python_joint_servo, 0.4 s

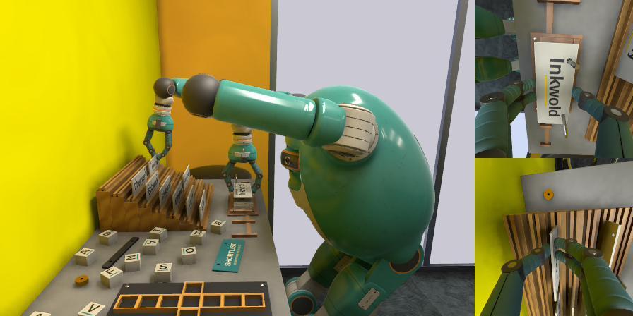R joints 115 69 -75 94 93 -88 -126, 585 -215 141, 17 -1 -99, -98 5 -17, 1, tips 0 -11 146, 12 8 147, -12 8 147. L joints 129 29 -86 120 -82 74 114, 294 -67 61, 0 -1 -100, 100 -6 0, 54, tips 0 36 145, 12 -35 147, -12 -35 147. Torso joints 385. Base. Camera 367 946 414, -5 -97 -24, -100 6 -1
right.servo_j([2.008, 1.196, -1.301, 1.638, 1.622, -1.529, -2.193])
right.gripper.move(0.001)
right.move_thumb(0.000, -0.011, 0.146)
right.move_index(0.012, 0.008, 0.147)
right.move_middle(-0.012, 0.008, 0.147)
left.servo_j([2.260, 0.499, -1.507, 2.088, -1.427, 1.294, 1.988])
left.gripper.move(0.054)
left.move_thumb(0.000, 0.036, 0.145)
left.move_index(0.012, -0.035, 0.147)
left.move_middle(-0.012, -0.035, 0.147)
torso.move(0.385)
base.move(0.000, 0.000, 0.000)

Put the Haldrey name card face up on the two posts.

right.gripper.move(0.000)
right.move_thumb(0.000, 0.002, 0.139)
right.move_index(0.012, -0.001, 0.142)
right.move_middle(-0.012, -0.002, 0.142)
left.servo_j([2.244, 0.490, -1.523, 2.088, -1.452, 1.284, 1.987])
left.gripper.move(0.051)
left.move_thumb(0.000, 0.035, 0.145)
left.move_index(0.012, -0.034, 0.147)
left.move_middle(-0.012, -0.034, 0.146)
